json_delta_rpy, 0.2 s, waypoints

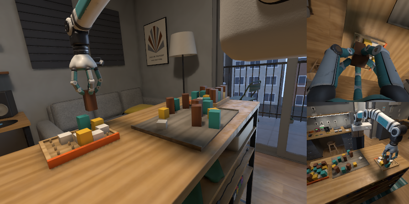R 796 162 192, 0 1 -100, -89 46 0, 39, tips 0 -27 145, 26 -9 146, 17 24 147, -15 22 146, -24 -9 145. Base. Camera 122 285 257, 81 -55 -22, -58 -81 -8

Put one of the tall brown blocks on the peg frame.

{"arm": {"position": {"x": 1.9, "y": 0.7, "z": -16.6}, "rotation": {"roll": -0.2, "pitch": 0.0, "yaw": -0.8}, "grip": 0.16, "thumb": {"thumb_x": 0.0, "thumb_y": 5.9, "thumb_z": -2.3}, "index": {"index_x": -13.0, "index_y": 6.6, "index_z": -6.9}, "middle": {"middle_x": -10.7, "middle_y": -13.3, "middle_z": -7.1}, "ring": {"ring_x": 9.0, "ring_y": -12.0, "ring_z": -7.0}, "little": {"little_x": 11.0, "little_y": 7.0, "little_z": -4.9}}, "base": {"forward": 1.0, "left": 0.1, "turn_left": 0.0}}
